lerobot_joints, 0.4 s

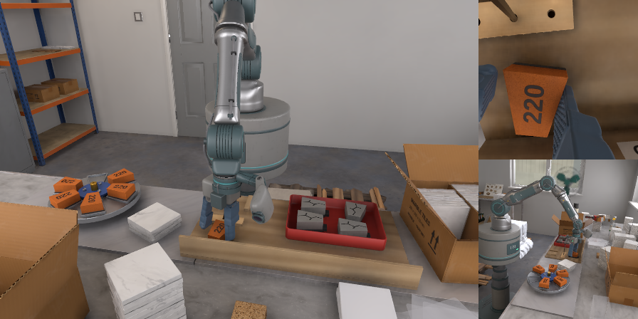R joints -25 54 90 0 35 29, 582 253 832, 1 0 -100, 8 100 0, 62. Torso joints 229. Base. Camera 1157 610 1353, -79 -44 -42, -49 87 -1
{"j1.pos": -24.7, "j2.pos": 53.8, "j3.pos": 90.4, "j4.pos": 0.0, "j5.pos": 35.2, "j6.pos": 29.5, "grip.pos": 69, "t1.pos": 228.9, "forward.pos": 0.0, "left.pos": 0.0, "turn_left.pos": 0.0}

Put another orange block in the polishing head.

{"j1.pos": -24.7, "j2.pos": 53.7, "j3.pos": 90.3, "j4.pos": 0.0, "j5.pos": 35.4, "j6.pos": 29.5, "grip.pos": 46, "t1.pos": 228.9, "forward.pos": 0.1, "left.pos": 0.0, "turn_left.pos": 0.0}
